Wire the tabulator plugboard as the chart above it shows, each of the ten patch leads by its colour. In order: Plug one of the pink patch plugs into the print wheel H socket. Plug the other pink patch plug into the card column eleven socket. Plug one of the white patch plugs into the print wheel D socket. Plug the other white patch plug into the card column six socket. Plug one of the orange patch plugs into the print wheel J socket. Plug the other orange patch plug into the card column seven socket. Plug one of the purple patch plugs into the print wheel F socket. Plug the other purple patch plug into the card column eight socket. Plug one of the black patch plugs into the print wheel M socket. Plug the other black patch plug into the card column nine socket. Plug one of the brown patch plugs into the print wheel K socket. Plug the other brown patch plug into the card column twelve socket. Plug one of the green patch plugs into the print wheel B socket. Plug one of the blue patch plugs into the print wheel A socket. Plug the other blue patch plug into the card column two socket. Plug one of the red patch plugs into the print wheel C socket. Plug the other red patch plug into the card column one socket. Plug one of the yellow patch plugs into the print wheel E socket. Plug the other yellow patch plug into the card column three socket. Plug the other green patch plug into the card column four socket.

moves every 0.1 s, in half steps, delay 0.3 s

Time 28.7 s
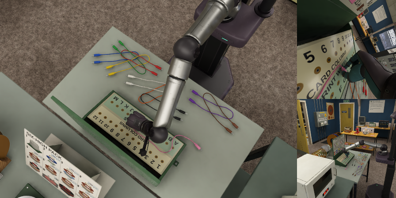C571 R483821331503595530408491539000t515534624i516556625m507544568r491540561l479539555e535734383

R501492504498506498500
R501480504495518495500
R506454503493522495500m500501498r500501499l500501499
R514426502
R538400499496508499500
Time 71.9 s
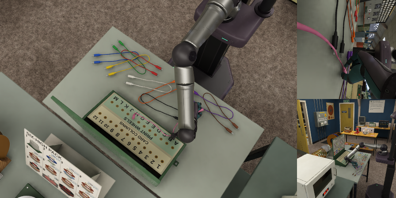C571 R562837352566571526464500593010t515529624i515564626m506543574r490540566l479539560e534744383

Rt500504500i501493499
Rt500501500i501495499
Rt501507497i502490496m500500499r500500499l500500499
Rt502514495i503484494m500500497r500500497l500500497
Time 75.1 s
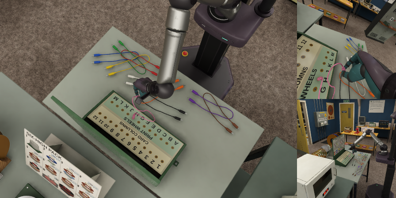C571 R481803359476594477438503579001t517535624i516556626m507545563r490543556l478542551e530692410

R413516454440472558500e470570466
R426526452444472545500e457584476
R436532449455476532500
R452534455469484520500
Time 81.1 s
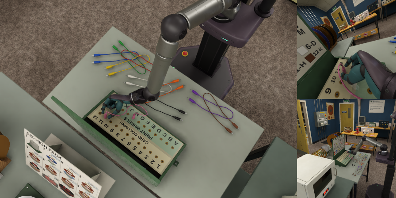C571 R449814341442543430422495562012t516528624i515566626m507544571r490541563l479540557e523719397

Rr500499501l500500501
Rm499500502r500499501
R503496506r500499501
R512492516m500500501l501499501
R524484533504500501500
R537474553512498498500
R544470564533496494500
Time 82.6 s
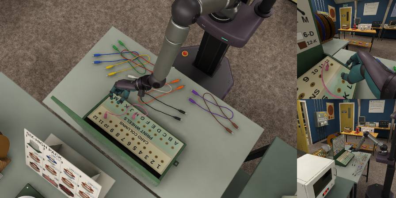C571 R460808359457582462413474543011t515528624i515565626m507544574r490540566l479539560e534696402

R521506541577438484500
R520510543574434488500
R520512543572430492500
R522516545569426497500
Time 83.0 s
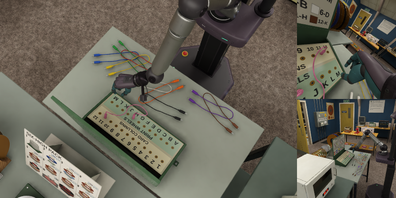C571 R464809367474597496403475504011t515528624i515565626m507544574r490540566l479539560e538690404

R524520548564424503500
R526524550561422508500e493498507
R529526554557422514500
R530534561552420519500
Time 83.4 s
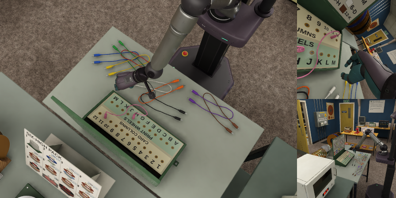C571 R468811375474593525410487458011t515528624i515565626m507544574r490540566l479539560e540689404

R532540565545420526500
R531552569532422531500
R533562573516430530500
R533570569503444525500e407584530
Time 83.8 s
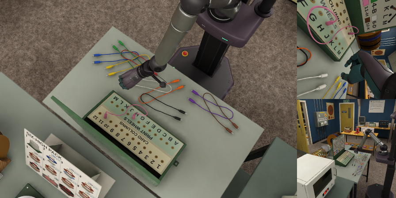C571 R471815384452579538439501421011t515528624i515565626m507544574r490540566l479539560e536690406

R531574557496460518500e414594523
R523568539495476509500
R513554524495488505500
R504534513
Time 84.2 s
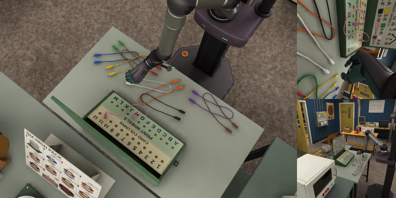C571 R475824395428566524471503404011t515528624i515565626m507544574r490540566l479539560e522701410

R501518506
hold
hold
hold
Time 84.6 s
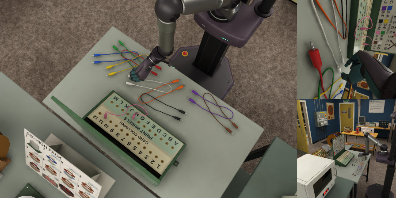C571 R477833399425564516479500402011t515528624i515565626m507544574r490540566l479539560e516710411

hold
R502510500500500498500
R504518501
R504522501
R502518500
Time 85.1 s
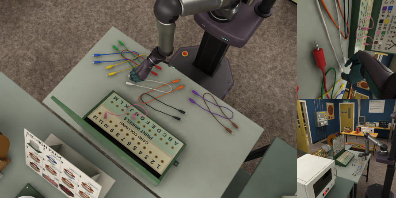C571 R477834399425564516479500402011t515528624i515565626m507544574r490540566l479539560e516711411

hold
hold
hold
Rt500505500i501495500
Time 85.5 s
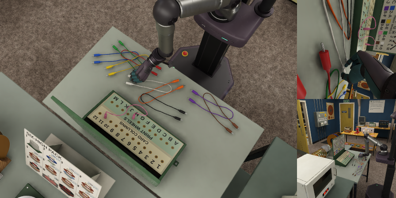C571 R477837399425564516479500402011t515528624i515565626m507544574r490540566l479539560e515714410

hold
Rt500505500i500494500
Rt500504500i500494500
Rt500504500i501494500
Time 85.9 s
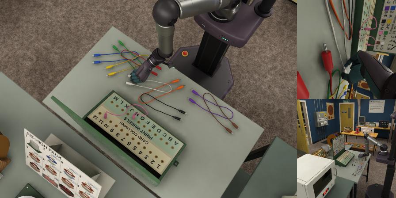C571 R477837399425564516479500402006t515532624i516562626m507544574r490540566l479539560e515714410

Rt500502499i501496499
Rt501509497i502490496m500500498r500501498l500501498
Rt502516494i503483493m500500497r500500497l501500497
Rt502519493i503482492m500500497l501500497
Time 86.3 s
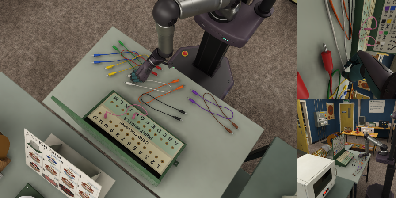C571 R477837399425564516479500402002t515534625i516558626m507544574r490540566l479539560e515714410

Rm500500497r500500497l501500497
Ri503482493m500500497r500500497
Rt502515495i503485494m500500497r500500497l500500498
Rt502513496i502487495m500500497r500500497l500500498
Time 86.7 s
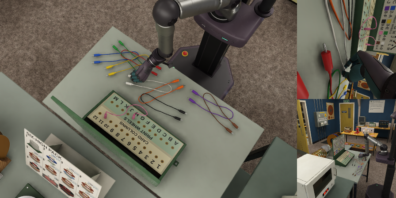C571 R477837399425564516479500402000t515535624i516557625m507544571r490540563l479539556e515714410

R502502500t502515495i501484494m500500497l500500498
Rt502517494i502483493m500500497r500501497l500501498
R502494500i503482493m500500497l500501498
R502480500t503518494m500500497
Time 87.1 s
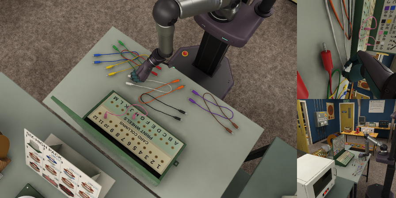C571 R477837399425564516479500402000t515535624i516557625m507544567r491540559l479539554e515714410

R506454499500500502500t503515495i503485494m500501498r499501499l500501499
R512424498t502509497i502490496m500501498l500501499
R527394492t501508498i501492497r499501499
R547370484498504500500t501508498r500502499
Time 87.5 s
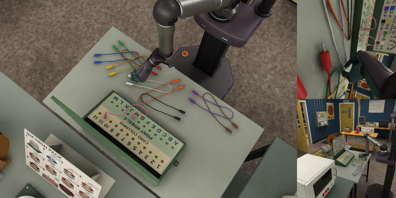C571 R478835399425564516479500402000t515535624i516557625m507544564r490541557l479541552e516712410

R568360477495512495500e601358528
R585358469487522492500t502510497
R591360466481532489500t502511496i502489496
R594364464474542486500t502513496i502487496
